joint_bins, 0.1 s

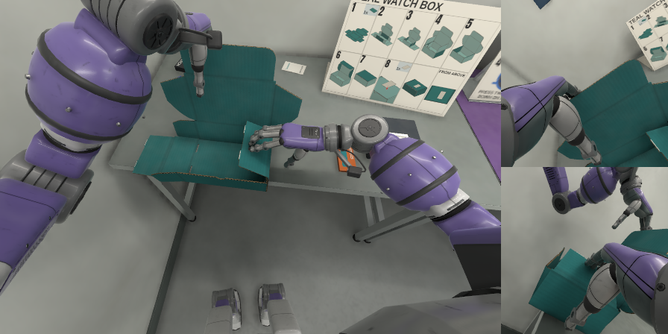R joints 23 42 -24 103 108 -53 -73, 389 -89 937, 13 55 -82, 19 80 57, 96, tips 15 -12 123, 21 104 125, 4 107 125, -13 107 121. L joints 62 21 -39 120 23 -97 38, 504 44 1118, 22 -5 -98, -95 22 -22, 96, tips 11 12 123, 21 -106 124, 4 -108 125, -13 -107 121. Torso joints 510. Base. Head -6 60. Camera 103 -7 1388, 50 -5 -87, -10 -99 0

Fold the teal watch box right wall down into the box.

128 128 128 128 128 128 128 255 128 128 128 128 128 128 128 128 128 128 128 128 127 129 128 133 128 125 129 255 128 128 128 128 128 128 128 128 128 128 128 128 128 128 128 128 128 128
